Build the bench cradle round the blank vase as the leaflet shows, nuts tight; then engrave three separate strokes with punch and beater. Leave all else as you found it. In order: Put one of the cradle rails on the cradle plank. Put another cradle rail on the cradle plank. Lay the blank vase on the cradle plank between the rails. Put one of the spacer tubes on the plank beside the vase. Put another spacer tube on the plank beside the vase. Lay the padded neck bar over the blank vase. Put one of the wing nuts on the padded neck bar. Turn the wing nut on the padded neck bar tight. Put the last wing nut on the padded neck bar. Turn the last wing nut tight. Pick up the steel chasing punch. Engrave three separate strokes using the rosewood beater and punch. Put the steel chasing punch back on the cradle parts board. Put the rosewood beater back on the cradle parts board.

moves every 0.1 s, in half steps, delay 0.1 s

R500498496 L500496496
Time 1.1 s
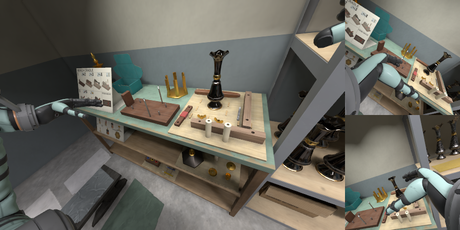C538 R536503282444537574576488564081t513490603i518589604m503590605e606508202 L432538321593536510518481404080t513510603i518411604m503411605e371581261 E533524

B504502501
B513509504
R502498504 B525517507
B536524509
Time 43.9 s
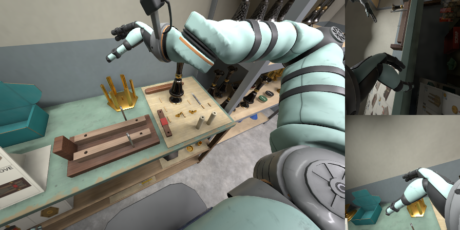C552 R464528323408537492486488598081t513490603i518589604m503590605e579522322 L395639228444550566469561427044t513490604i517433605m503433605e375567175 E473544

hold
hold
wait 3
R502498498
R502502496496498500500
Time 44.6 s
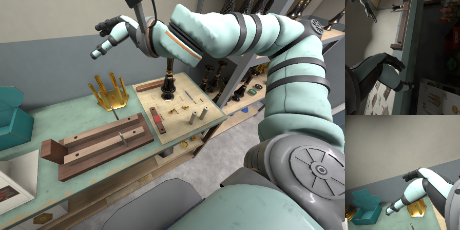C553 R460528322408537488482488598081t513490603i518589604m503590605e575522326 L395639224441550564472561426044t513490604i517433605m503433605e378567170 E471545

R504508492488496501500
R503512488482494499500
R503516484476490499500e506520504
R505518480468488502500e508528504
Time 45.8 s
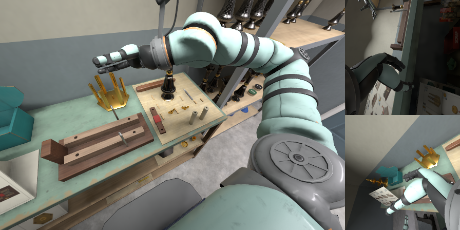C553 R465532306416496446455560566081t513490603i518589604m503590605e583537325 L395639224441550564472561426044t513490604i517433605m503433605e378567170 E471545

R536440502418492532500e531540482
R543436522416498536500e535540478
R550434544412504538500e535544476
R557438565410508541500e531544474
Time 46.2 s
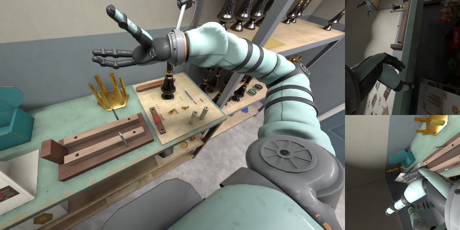C553 R472518308425447460437575518081t513490603i518589604m503590605e590546321 L395639224441550564472561426044t513490604i517433605m503433605e378567170 E471545

R564448585410514541500e535538470
R573464600410520539500
R579484608410524537500e534530464
R584504612410526533500e532526464
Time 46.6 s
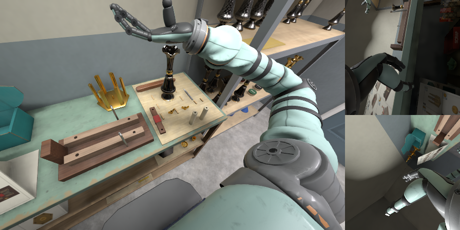C553 R486507328443420516418554479081t513490603i518589604m503590605e599553315 L395639224441550564472561426044t513490604i517433605m503433605e377567170 E471545

R587528608411530528500e532522462
R589550598413532524500e532516460
R586564584415530520500e532510460
R583576566417530516500e528504463
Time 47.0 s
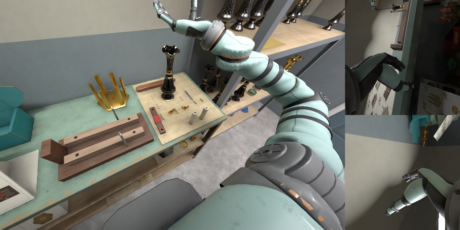C553 R505513354467443575406518473081t513490603i518589604m503590605e607557306 L395639224441550564472561426044t513490604i517433605m503433605e377567170 E471545

R579584548420528510500e528498463
R572588528424524506500e524496465
R565586509430522505500e524496465
R558580495434518503500e522492467
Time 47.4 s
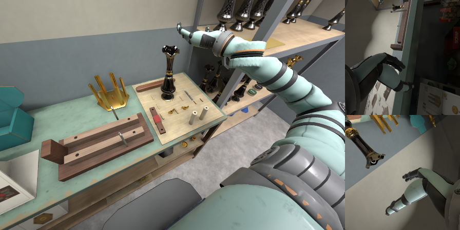C553 R522534367487496599401499487081t513490603i518589604m503590605e613557298 L395639224441550564472561426044t513490604i517433605m503433605e377567170 E471545

R549572484440514501500e515486473
R541562476446512499500e513486477
R533552470452510498500e511486481
R528544469458506498500
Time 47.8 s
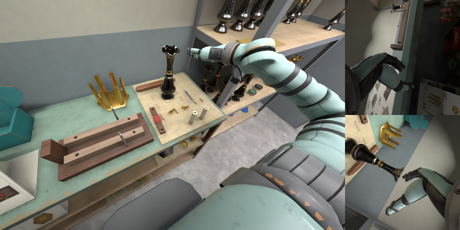C553 R534552365498540591400497499081t513490603i518589604m503590605e617555291 L395639224441550564472561426044t513490604i517433605m503433605e377567170 E471545

R522536469464504498500
R517526473470504498500
R513516477478502499500
R509510484484502499500
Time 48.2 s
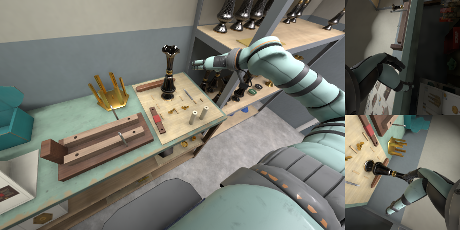C553 R539561358502564577400499504081t513490603i518589604m503590605e619553287 L395639224441550564472561426044t513490604i517433605m503433605e377567170 E471545

R505506490
hold
hold
hold
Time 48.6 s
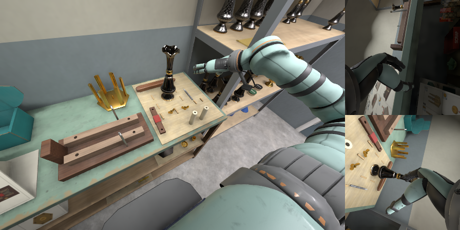C553 R540564356503569572400500505081t513490603i518589604m503590605e620552286 L395639224441550564472561426044t513490604i517433605m503433605e377567170 E471545

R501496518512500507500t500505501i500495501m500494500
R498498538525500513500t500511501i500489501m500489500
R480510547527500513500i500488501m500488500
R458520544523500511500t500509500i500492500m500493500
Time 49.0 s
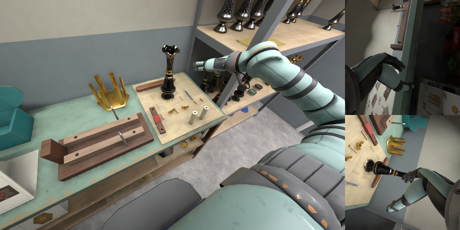C553 R539564362500561579400493505073t513497605i518581606m503582605e619556287 L395639224441550564472561426044t513490604i517433605m503433605e377567171 E471545

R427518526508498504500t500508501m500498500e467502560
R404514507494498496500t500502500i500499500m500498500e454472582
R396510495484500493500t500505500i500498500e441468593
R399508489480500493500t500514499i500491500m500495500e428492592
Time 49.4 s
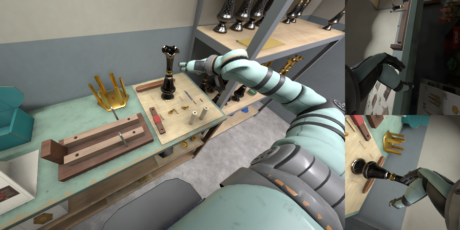C553 R522569367499559581400493504060t513504605i518576605m503577605e612557299 L395639224441550564472561426044t513490604i517433605m503433605e377567170 E471545

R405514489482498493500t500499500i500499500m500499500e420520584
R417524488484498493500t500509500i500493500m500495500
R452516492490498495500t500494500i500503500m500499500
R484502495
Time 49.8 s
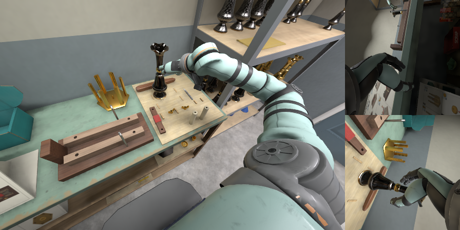C553 R503573364504569572400500505049t513511605i518570606m503573605e595559316 L395639224441550564472561426044t513490604i517433605m503433605e378567170 E471545

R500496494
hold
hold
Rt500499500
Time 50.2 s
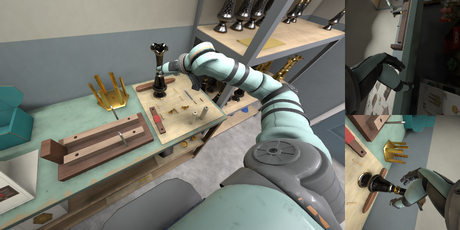C553 R502573363503569572400500504055t513506605i518573606m504573605e593559318 L395639224441550564472561426044t513490604i517433605m503433605e377567170 E471545

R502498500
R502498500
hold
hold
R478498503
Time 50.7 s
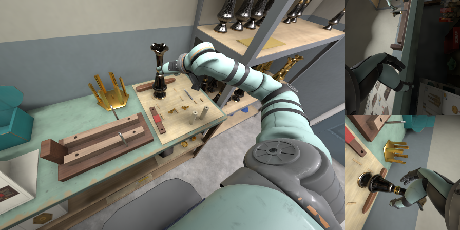C553 R502573364503570572400500504056t513505605i518573606m504573605e593559318 L395639224441550564472561426044t513490604i517433605m503433605e377567170 E471545

R452498510
R442498511
R448498509
R470496504
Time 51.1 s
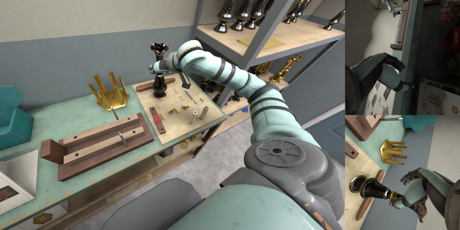C553 R492574365503570572400500504056t513505605i518573606m504573605e584562323 L395639224441550564472561426044t513490604i517433605m503433605e378567170 E471545

R492496498
hold
hold
hold
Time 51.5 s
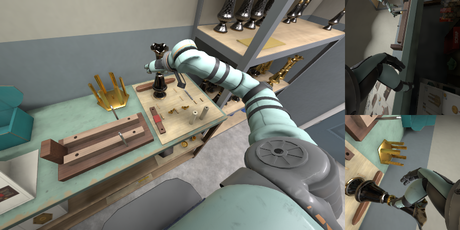C553 R490574366503570572400500504056t513505605i518573606m504573605e580563325 L395639224441550564472561426044t513490604i517433605m503433605e377567170 E471545

hold
R504498532
R505498562
R507498560
R506496550
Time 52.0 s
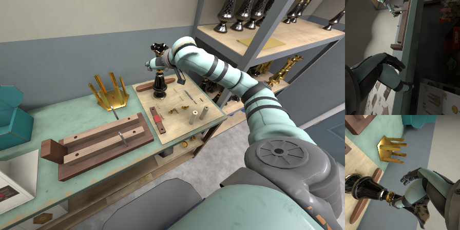C553 R490574373503570572400500504056t513505605i518573606m503573605e579564325 L395639224441550564472561426044t513490604i517433605m503433605e378567170 E471545

R506496546
R504496542
R503496524
hold
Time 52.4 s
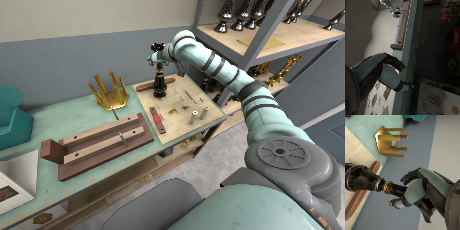C553 R490574384503570572400500504056t513505605i518573606m504573605e576563326 L395639224441550564472561426044t513490604i517433605m503433605e378567170 E471545

hold
hold
hold
hold
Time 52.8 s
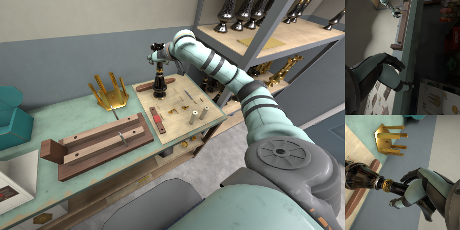C553 R491574385503570572400500504056t513505605i518573606m504573605e576563326 L395639224441550564472561426044t513490604i517433605m503433605e378567170 E471545

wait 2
Rt500504500i500496500m500495500
hold
R502496498t500504500i500496500m500495500
Rt500504500i500496500m500495500
Rt500504500i500496500m500495500
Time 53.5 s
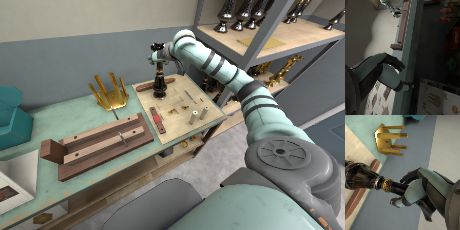C553 R491573385503570572400500504048t513509605i518569606m504568605e576563326 L395639224441550564472561426044t513490604i517433605m503433605e378567170 E471545

Rt500504500i500495500m500495500
Rt500504500i500495500m500495500
Rt500504500i500495500m500495500
Rt500504500i500494500m500495500
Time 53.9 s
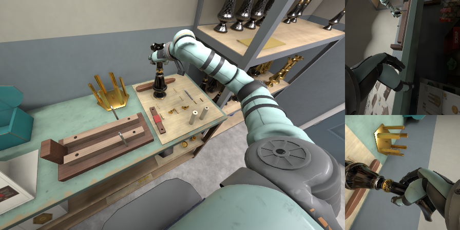C553 R491573385503570572400500504037t513513605i518564606m504562605e576563326 L395639224441550564472561426044t513490604i517433605m503433605e378567170 E471545

Rt500504500i500494500m500495500
Rt500505500i500494500m500495500
Rt500505500i500494500m500495500
Rt500505500i500499500m500495500
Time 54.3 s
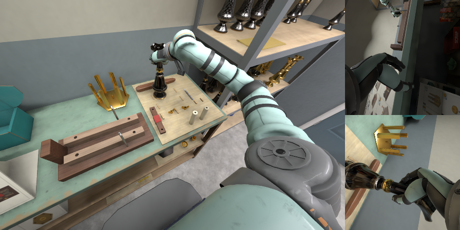C553 R490573385503570572400500504027t513518605i518558606m504556605e576563326 L395639224441550564472561426044t513490604i517433605m503433605e378567170 E471545

Rt500501500m500495500
Rt500502499i500498499m500499499
Rt501512497i500488497m500497498
Rt502523493i499482495m500493497
Rt503530489i499478492m500490496
hold
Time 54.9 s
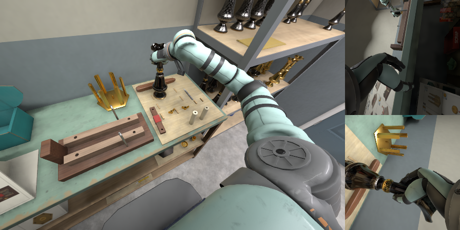C553 R491573385503570572400500504021t513520604i518556606m504553605e576563326 L395639224441550564472561426044t513490604i517433605m503433605e378567170 E471545

Rt503529489i499478492
hold
hold
hold
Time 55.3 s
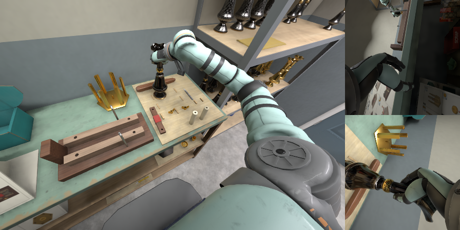C553 R491574385503570572400500504019t513522604i515556606m503551605e576563326 L395639224441550564472561426044t513490604i517433605m503433605e378567170 E471545

hold
hold
Rt503525490i502477491m501495499
Rt503519492i502480492m500498500
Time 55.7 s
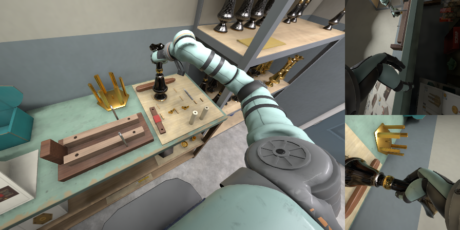C553 R491574385503569572400500504006t512530602i515552605m503545602e576563326 L395639224441550564472561426044t513490604i517433605m503433605e378567170 E471545

Rt502511497i502485495m500500501
R502472496t501505499i501490497m500503501
R502428496t502509498i500488496m500502501
R518402491494502504500t501512496i499487495m501500500
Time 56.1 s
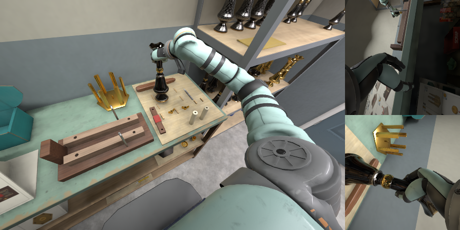C553 R491570384503569572400500504005t513529603i518549605m504545603e576562326 L395639224441550564472561426044t513490604i517433605m503433605e378567170 E471545

R545406480488506507500t501515494i499488495m500498499
R561422469483510511500t501517493i499486495m500497499
R560440461477512515500t501518492i500484493m500497498
R540458452473514517500t501518492i500484493m500497499
